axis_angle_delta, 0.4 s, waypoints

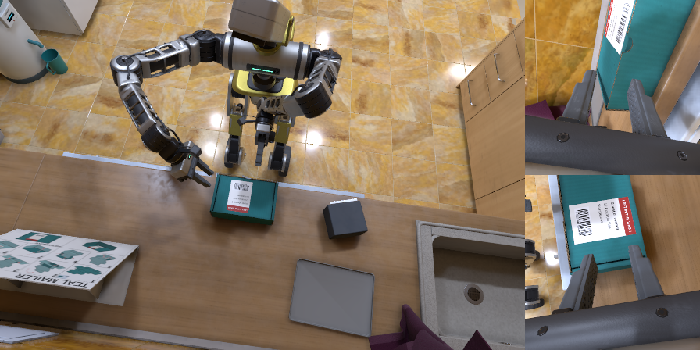R 530 -109 190, 15 63 -77, 98 2 21, 35. L 402 36 94, 98 2 -21, -21 0 -98, 35. Base. Camera 866 66 1120, -37 -1 -93, -15 99 5

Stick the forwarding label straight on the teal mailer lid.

right position: 1.7 -3.7 2.0; rotation: 0.86 -0.47 0.21 4.1
left position: -0.3 2.1 1.0; rotation: 0.19 0.36 0.91 0.2
base: 0.0 0.0 0.0
